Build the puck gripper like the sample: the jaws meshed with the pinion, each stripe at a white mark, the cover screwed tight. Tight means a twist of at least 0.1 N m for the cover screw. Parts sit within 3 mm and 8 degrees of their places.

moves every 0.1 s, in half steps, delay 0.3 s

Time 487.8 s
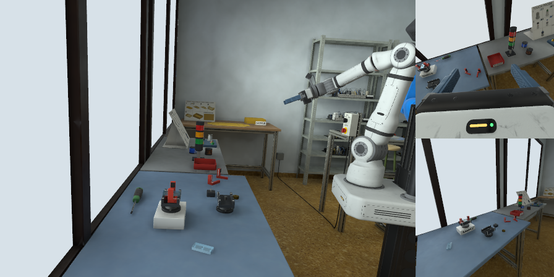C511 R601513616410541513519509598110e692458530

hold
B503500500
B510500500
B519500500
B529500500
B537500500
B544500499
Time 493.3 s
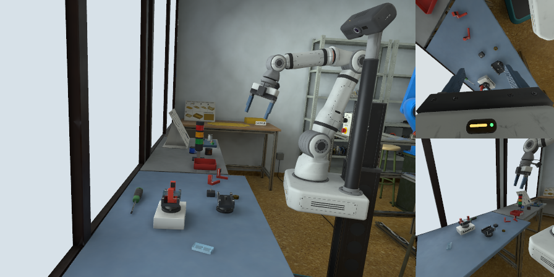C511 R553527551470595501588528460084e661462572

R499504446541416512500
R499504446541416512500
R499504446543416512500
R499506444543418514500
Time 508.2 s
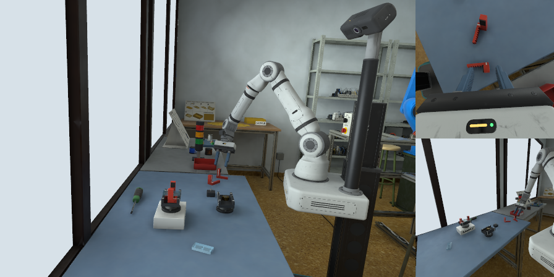C511 R522601606482585451406500535046e575477602

R496526492
hold
R500504498
hold
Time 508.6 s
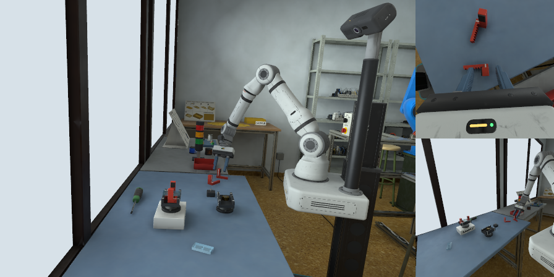C511 R521608604482585450406500535046e571481603

R500500500500500500460
R500498500500500500460
R500498500500500500460
R502500500500500500462
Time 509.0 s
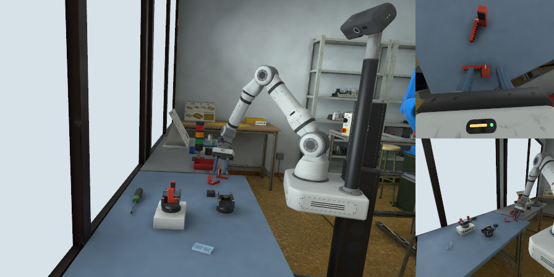C511 R520609604482585451406500535046e571481604

hold
hold
hold
hold
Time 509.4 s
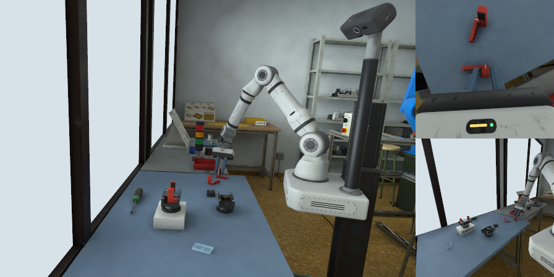C511 R521609604482585451406500535016e571481604

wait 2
R500486498
R498470496502502502500
R499450482504510502500
R500440464508520502500
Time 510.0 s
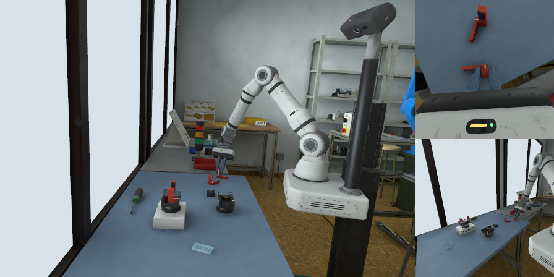C511 R521609604482585451406500535016e571480603

R499442446510528501500
R500452434508534496500
R500464426506538496500
R500470422506538496500
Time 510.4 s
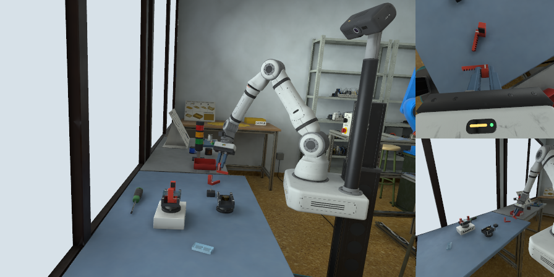C511 R520598598475587458411497546016e580471593

R500474416504538498500
R501476414502538498500
R501480410502538500500
R501480406502538500500
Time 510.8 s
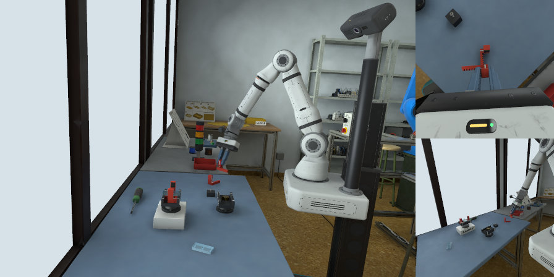C511 R520591582467589469426496568016e589463579

R501484400500540502500
R502486396498538504500
R502490392496538504500
R500490390494538506500
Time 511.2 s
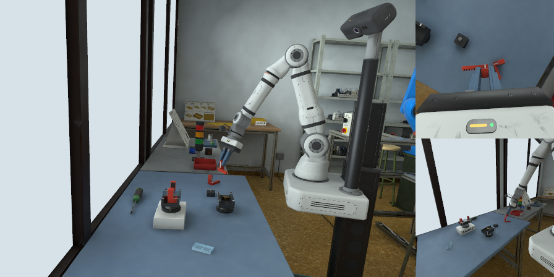C511 R520588563460590481448495585016e597459567

R500496388494536506500
R502498388494534508500
R502504388492534508500
R502510392492532508500
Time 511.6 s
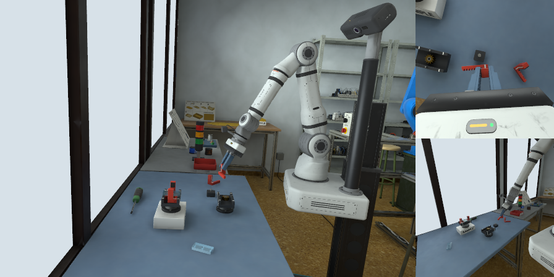C511 R520586541453588490473496596016e599458558

R501518406494524504500
R500524426496516502500
R502526456498508500500
R501524480
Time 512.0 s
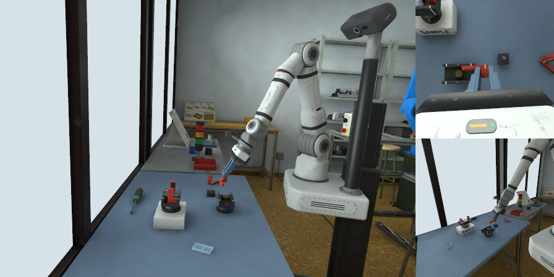C511 R521589519448585497494500600016e596461546

R500514494
hold
hold
hold
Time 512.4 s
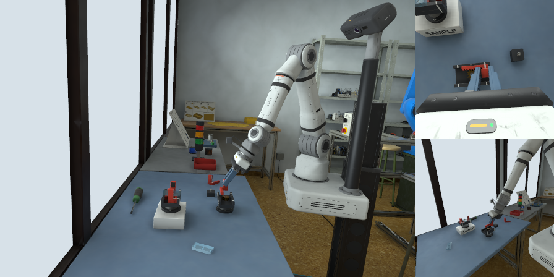C511 R521593513447585499498500600016e591463541

R502502502
R502506500
R502508500
R500508500
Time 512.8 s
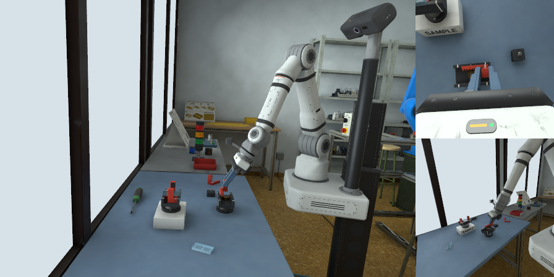C511 R521593513447585498498500600016e591463541

R500510500
R500512500
R502512500
R502512500
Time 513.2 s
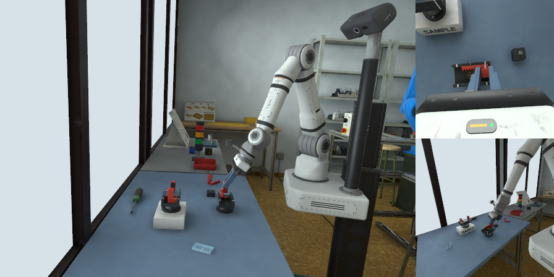C511 R521595513447585499498500600016e590464540

R500514500
R500514500
hold
hold
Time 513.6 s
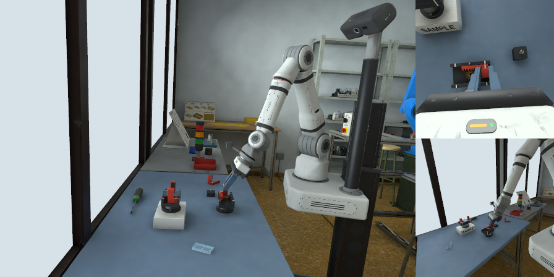C511 R521598513447585499498500600016e588466538

hold
R500502500500500500514
hold
hold
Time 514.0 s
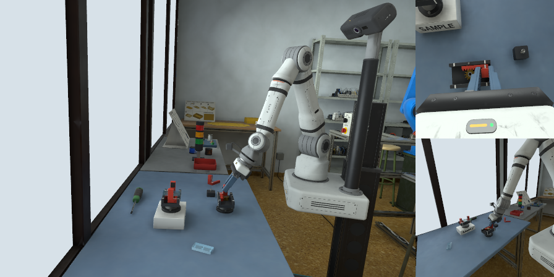C511 R521599513447585498498500600016e587466538

hold
R500496500
R500476500
R500456504500502500500
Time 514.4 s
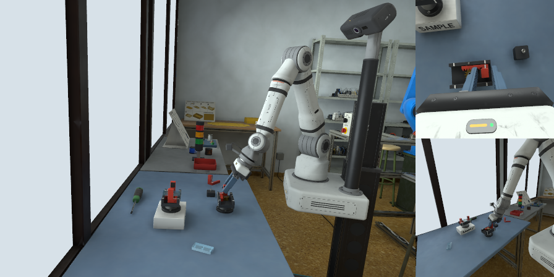C511 R521599513447585498498500600030e587466537

R497446526500508500500
R491452554500518500517
R484466583500528500500
R481482601502534500500
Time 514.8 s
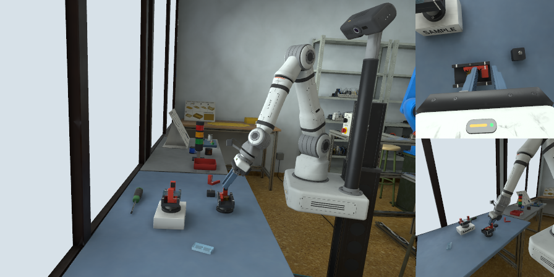C511 R521592515447585500500500600030e592463542

R478496611502536500500
R478504611502538500500
R478510611500538500500
R480514611500538500500
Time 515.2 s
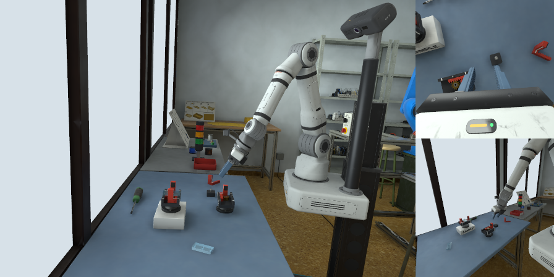C511 R517587534448585511521500598047e595461549

R480520611502538500500
R480528607502536500500
R483534597502532500500
R486538583502528500500
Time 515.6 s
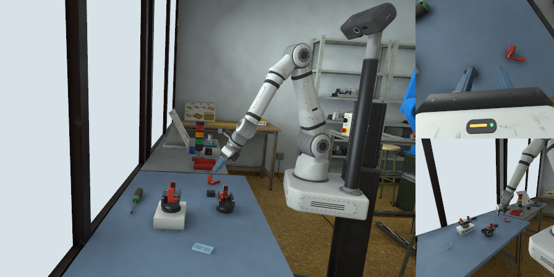C511 R513590556453585524546500589047e589462554

R489538559502520502500
R494534536502512502500
R497520516
R500506506
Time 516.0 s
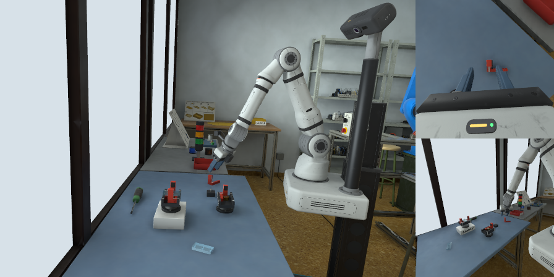C511 R510597573459585533563500578047e579466559

R500500502500500500500
R500500500
hold
hold
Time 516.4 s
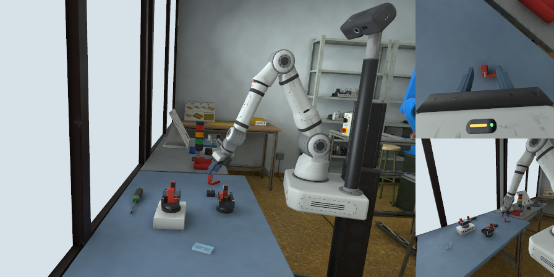C511 R510600576459585534564500577047e576468559

R498508500
R494518502500502500500
R490532505
R490538507
R492534508
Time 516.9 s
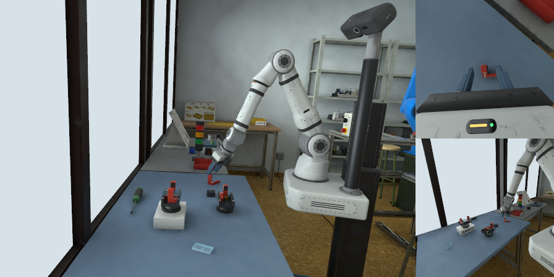C511 R510601576459585534564500577047e574469559

R494524504
R498512502
hold
hold
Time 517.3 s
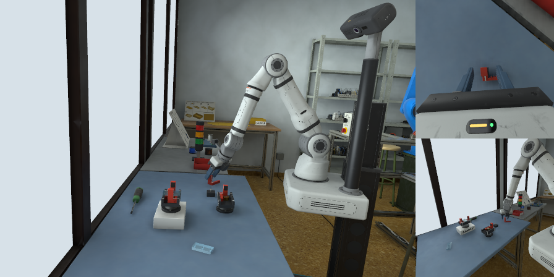C511 R507608577460585535565500576047e567473559

R500500500500500500460
R500500500500500500460
R500500500500500500460
R500498500500500500460
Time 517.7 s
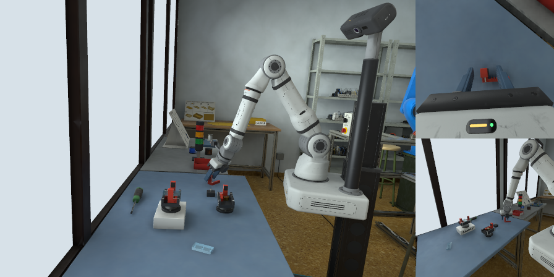C511 R507609577460585535565500576047e567474559

R500498500500500500466
hold
R500500500
hold
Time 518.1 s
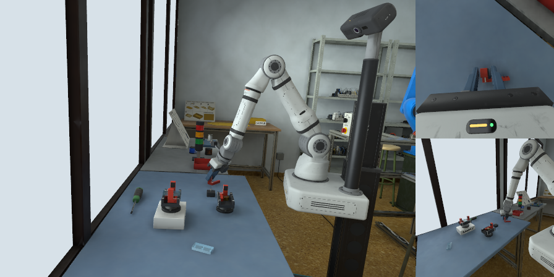C511 R507609577460585535565500576016e567474559

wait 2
R500486500
R500468498
R503442484500498500500
R506424468500492500500
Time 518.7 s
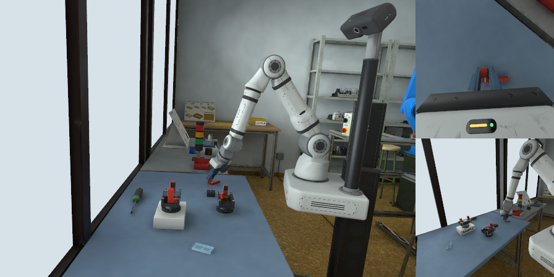C511 R507608577460585535565500576015e567473559

R509412446500486500500
R512410433500482500500
R512414421500480500500
R515420413500476498500
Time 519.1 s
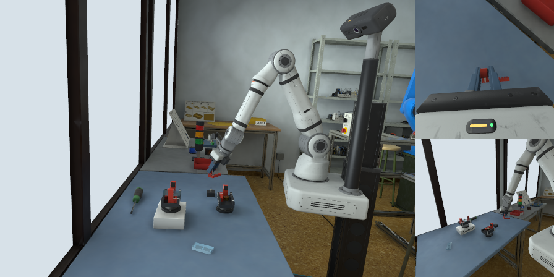C511 R508594571458585533561500579015e581465558

R515426407500474498500
R515430403498474500500
R517438399498472500500
R518444393500470500500
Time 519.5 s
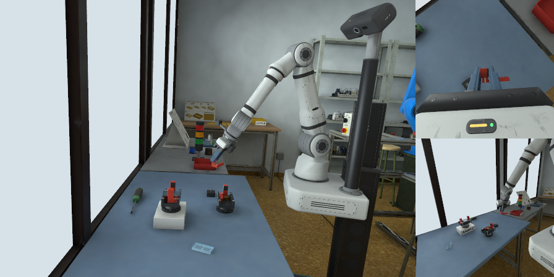C511 R511578554453585526548499588015e598459556

R518456389500470500500
R518468385500470500500
R518484383498468500500
R520502381498468500500
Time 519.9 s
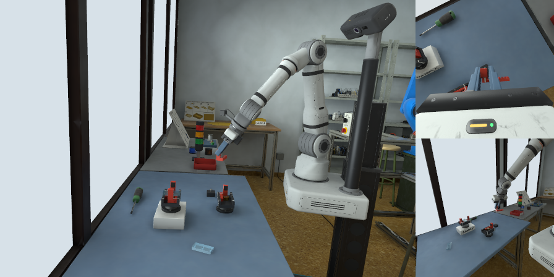C511 R515565530449584515527499596015e608457555

R518532387500472500500
R515558399500476500500
R512586421500480498500
R509598440498484500500
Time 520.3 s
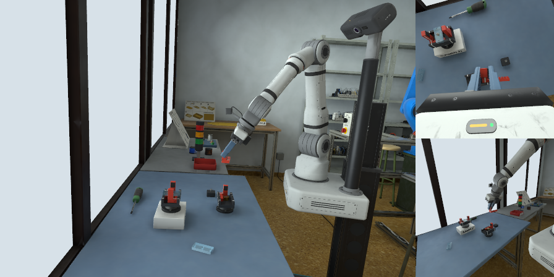C511 R519566509447584505509499600015e607457550

R508596462498490500500
R505582478
R503560490500498500500
R502540496500498500500
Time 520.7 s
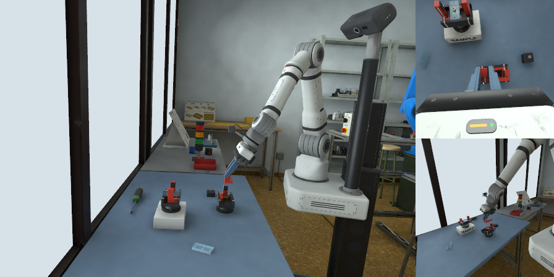C511 R521584496447585499498500600015e596463537

R500520498
hold
hold
hold
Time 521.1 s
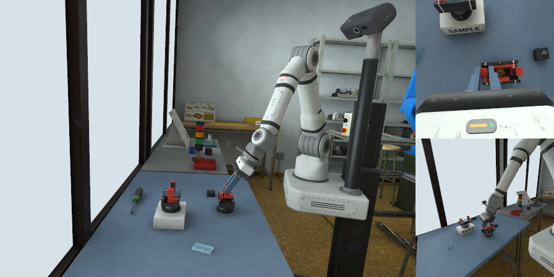C511 R522593495447585498496500600015e591466531

R500502504
R500506506
R500510504
R500510502
R500510500
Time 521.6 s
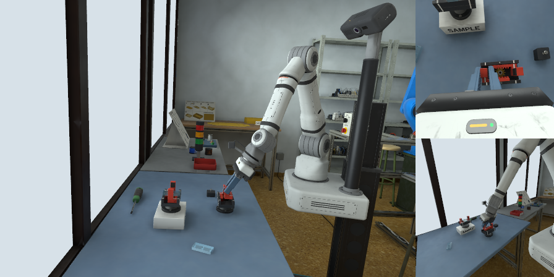C511 R521594495447585498496500600015e590467531

R500510500
R500512500
R500514500
R500514500
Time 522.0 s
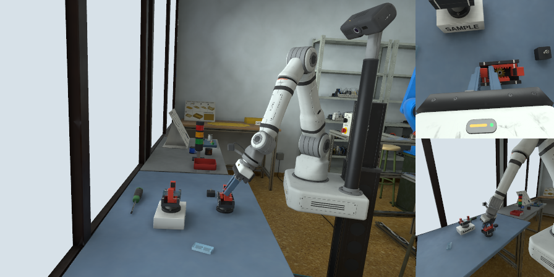C511 R521596495447585498496500600015e589468530

R500512500
hold
hold
R500502500500500500514
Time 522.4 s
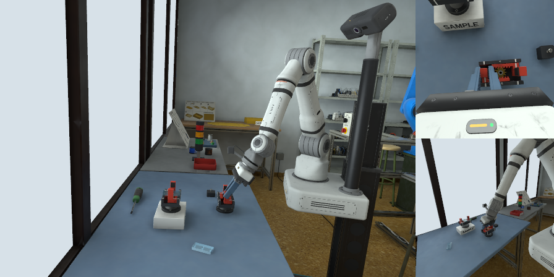C511 R521599495447585498496500600015e587469529

hold
hold
hold
hold
hold
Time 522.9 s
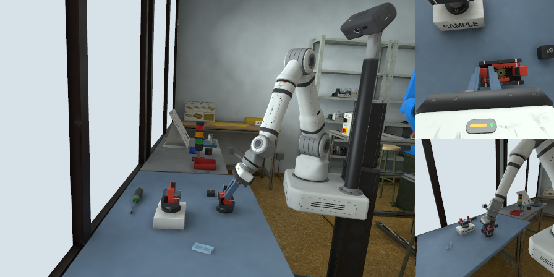C511 R521599495447585498496500600021e587469528

R500496500
R500476500
R500454496500496500500
R491446472496484502500
